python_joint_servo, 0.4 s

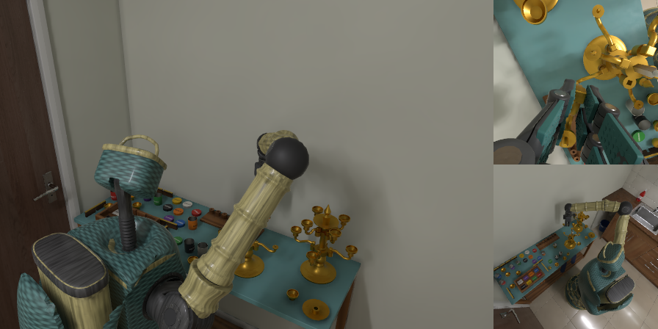R joints 149 14 41 100 -32 -67 163, 679 -9 295, -1 -1 -100, -90 44 1, 13. Torso joints 517. Camera -463 -869 1174, 68 57 -46, 66 -75 4
arm.servo_j([2.605, 0.236, 0.707, 1.748, -0.556, -1.175, 2.839])
arm.gripper.move(0.013)
torso.move(0.517)

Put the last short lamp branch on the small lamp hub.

arm.servo_j([2.630, 0.234, 0.708, 1.800, -0.548, -1.146, 2.870])
arm.gripper.move(0.000)
